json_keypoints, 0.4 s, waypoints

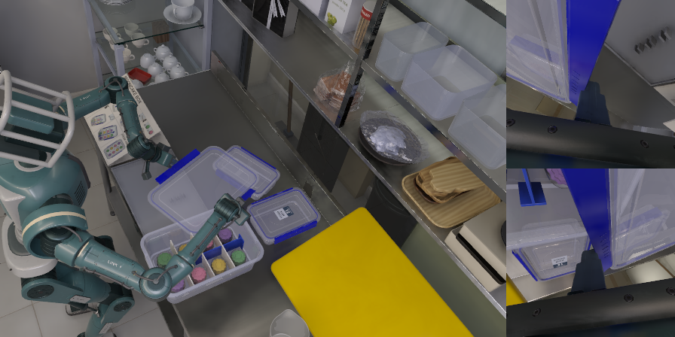R 629 -203 173, 46 44 -77, -46 86 22, 0. L 479 76 164, 64 14 -75, -47 85 -25, 0. Base. Camera 171 -1041 1508, 33 57 -76, 92 -38 11
{"right": {"points": [573.7, -255.9, 265.4, 633.5, -211.3, 170.9, 624.4, -194.1, 175.3]}, "left": {"points": [401.3, 60.0, 254.5, 473.9, 84.9, 161.6, 483.3, 68.0, 166.6]}, "base": [0.0, 0.0, 0.000]}

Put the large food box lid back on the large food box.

{"right": {"points": [572.7, -252.7, 265.4, 631.7, -206.6, 171.1, 622.5, -189.5, 175.8]}, "left": {"points": [401.8, 58.2, 255.4, 474.9, 81.9, 162.8, 484.3, 64.7, 168.0]}, "base": [-8.3, -3.0, -0.215]}
